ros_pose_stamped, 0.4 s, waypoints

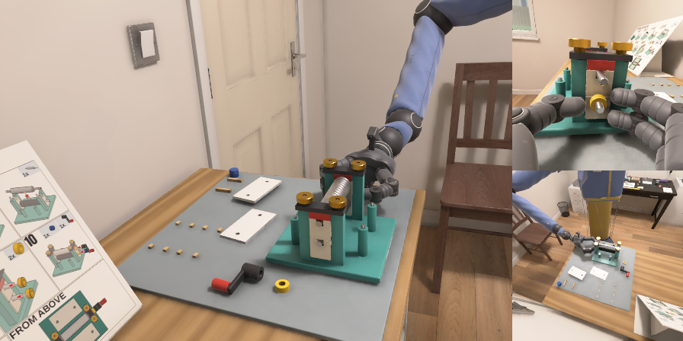R 657 -120 61, 50 87 -6, 87 -50 1, 28, tips 0 -26 158, 15 25 161, -15 24 160. Camera 778 612 429, 7 -92 -38, -100 -4 -8
pose: {position: {x: 0.6566, y: -0.1202, z: 0.0615}, orientation: {x: -0.630, y: -0.367, z: -0.593, w: 0.342}}
gripper: {position: 0.0277}
thumb: {thumb_x: 0.0000, thumb_y: -0.0260, thumb_z: 0.1585}
index: {index_x: 0.0152, index_y: 0.0245, index_z: 0.1606}
middle: {middle_x: -0.0152, middle_y: 0.0238, middle_z: 0.1601}

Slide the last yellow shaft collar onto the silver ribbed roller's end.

pose: {position: {x: 0.6331, y: -0.1801, z: 0.0795}, orientation: {x: -0.623, y: -0.457, z: -0.580, w: 0.260}}
gripper: {position: 0.0278}
thumb: {thumb_x: 0.0000, thumb_y: -0.0259, thumb_z: 0.1585}
index: {index_x: 0.0152, index_y: 0.0247, index_z: 0.1605}
middle: {middle_x: -0.0152, middle_y: 0.0237, middle_z: 0.1600}
